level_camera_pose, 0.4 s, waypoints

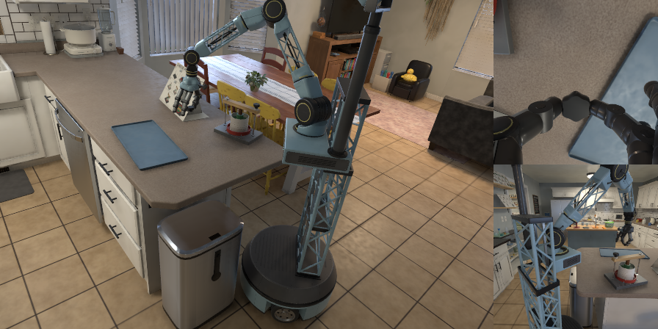R -243 714 1724, -2 100 1, -55 0 -83, 32, tips 0 -29 175, 30 95 176, 0 26 177, -30 95 176. Base. Camera 923, 5 52 85, 100 -10 0
R439679681498600501445500417032t500500500i500500500m500500500r500500500 B500500500

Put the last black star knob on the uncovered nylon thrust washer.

R457671698499600500487500401017t500513496m500481494
